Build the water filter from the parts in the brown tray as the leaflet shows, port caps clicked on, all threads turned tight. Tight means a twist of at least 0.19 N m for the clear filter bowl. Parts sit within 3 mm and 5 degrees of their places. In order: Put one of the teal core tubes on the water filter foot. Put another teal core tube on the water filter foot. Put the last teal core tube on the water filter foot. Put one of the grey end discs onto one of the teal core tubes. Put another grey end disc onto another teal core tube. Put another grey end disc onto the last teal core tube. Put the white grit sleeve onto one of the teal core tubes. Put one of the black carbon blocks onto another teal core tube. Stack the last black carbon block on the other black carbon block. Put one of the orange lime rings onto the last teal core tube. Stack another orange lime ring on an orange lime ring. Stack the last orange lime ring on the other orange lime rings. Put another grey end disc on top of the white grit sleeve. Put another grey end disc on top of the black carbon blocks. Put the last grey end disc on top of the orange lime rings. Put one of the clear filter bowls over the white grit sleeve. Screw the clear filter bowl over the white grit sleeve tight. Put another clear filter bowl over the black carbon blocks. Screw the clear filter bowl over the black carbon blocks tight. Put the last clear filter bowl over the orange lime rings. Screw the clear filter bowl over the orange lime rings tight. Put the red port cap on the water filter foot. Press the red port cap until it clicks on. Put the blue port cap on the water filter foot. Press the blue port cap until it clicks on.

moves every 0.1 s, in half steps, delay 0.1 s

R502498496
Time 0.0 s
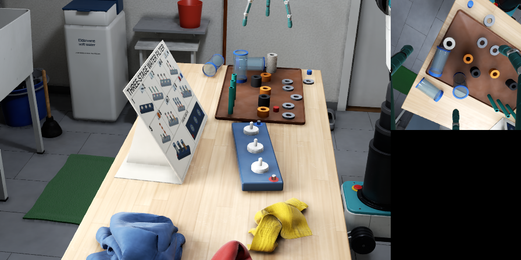C527 R569649769500600500486500401175t500404700i583548700m417548700e626590836

B500504503
B500513509
B499527518
B499540527
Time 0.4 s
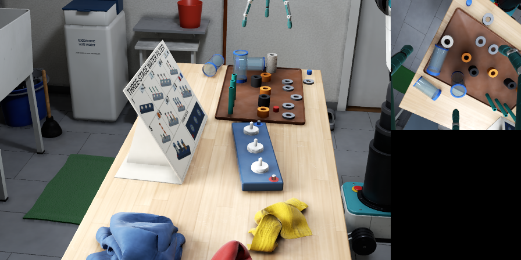C527 R569649767500600499487499401175t500404700i583548700m417548700e624590833

B498552535
B498560541
R502496492 B498564544
B498565545
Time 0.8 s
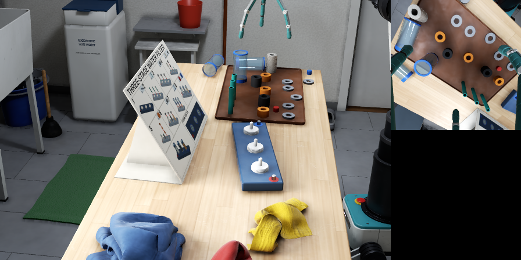C527 R561649729500600500499500400175t500404700i583548700m417548700e610589805

B497563545
B497558542
B497551537
B498542530
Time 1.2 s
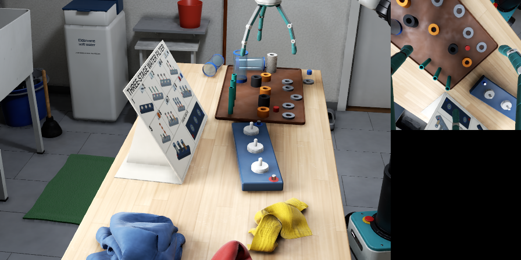C527 R558648687500600500511500401175t500404700i583548700m417548700e597590770

B499531522
B500518513
hold
hold
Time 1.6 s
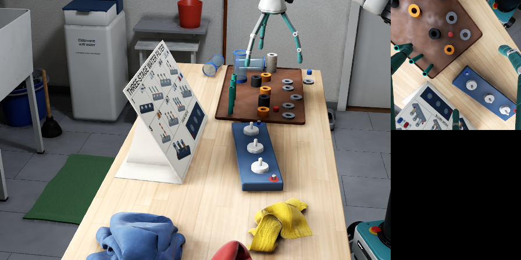C527 R558648669500600501517500401175t500404700i583548700m417548700e593590751

hold
hold
hold
hold
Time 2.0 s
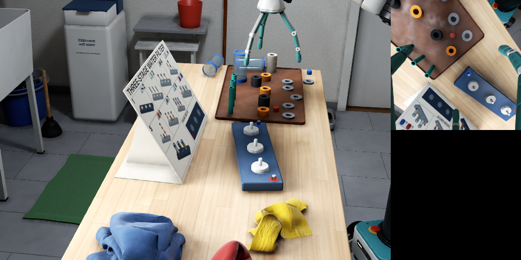C527 R558649671500600499517499401175t500404700i583548700m417548700e593590751

hold
hold
hold
hold
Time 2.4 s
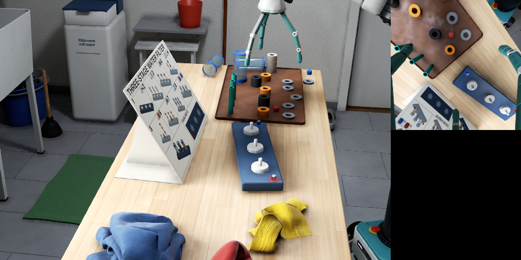C527 R558649669500600500517500401175t500404700i583548700m417548700e593590750

R492504503500498500500t500502500i498499500m502499500
R477512507500496500500t500508500i493496500m507496500
R456524515500490500500t500512500i490494500m510494500
R437534522500482500500t500511500i490495500m510495500
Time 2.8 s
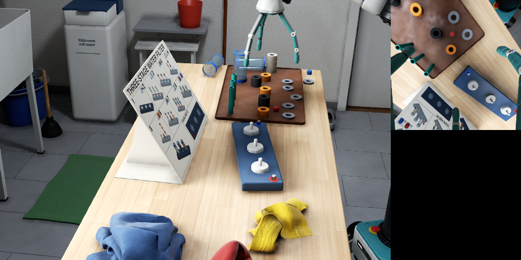C527 R556650670500600500518500402167t500410700i578545700m422545700e592590750

R417548532500472500500t500511500i491495500m509495500
R404558537502464501500t500511500i491495500m509495500
R398568539501460503500t500511500i491494500m509494500
R404574535501460503500t500511500i491494500m509494500
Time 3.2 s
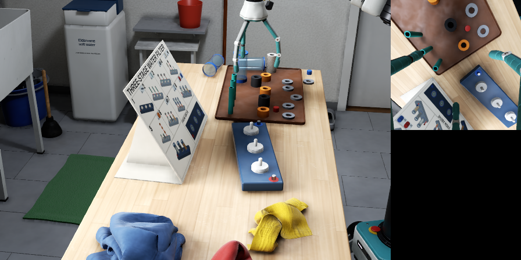C527 R543657675501600500532500405137t500426700i565538700m435538700e591595750

R425576529501466503500t500511500i491494500m509494500
R449574520501476503500t500511500i490495500m510495500
R473560512499486502500t500511500i490495500m510495500
R488544503t500511500i490495500m510495500
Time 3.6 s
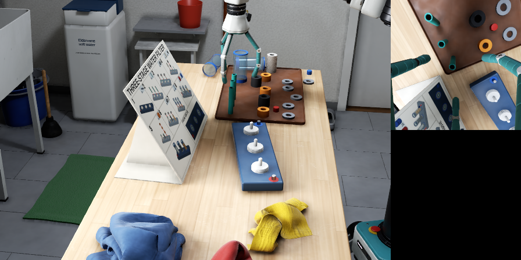C527 R532669680501600500548500412108t500440700i553530700m447530700e588601749

R497526501t500511500i490494500m510494500
Rt500512500i490494500m510494500
Rt500512500i490494500m510494500
Rt500512500i490494500m510494500
